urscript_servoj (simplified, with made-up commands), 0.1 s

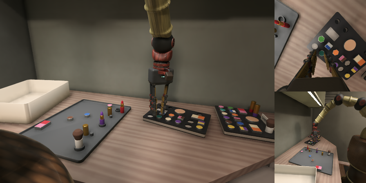R joints 4 46 21 74 0 38 -41, 714 -43 62, 1 0 -100, 60 -80 0, 29. Torso joints 365. Base. Camera 80 -189 350, 89 34 -31, 37 -93 2
servoj([0.0643, 0.8065, 0.3642, 1.2909, 0.0063, 0.6673, -0.7137])
rq_move(199)
set_torso([0.365])
set_base([0.000, 0.000, 0.0000])

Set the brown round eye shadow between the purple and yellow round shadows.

servoj([0.0117, 0.7363, 0.3769, 1.3508, 0.0038, 0.6660, -0.6596])
rq_move(183)
set_base([0.000, 0.000, -0.0002])
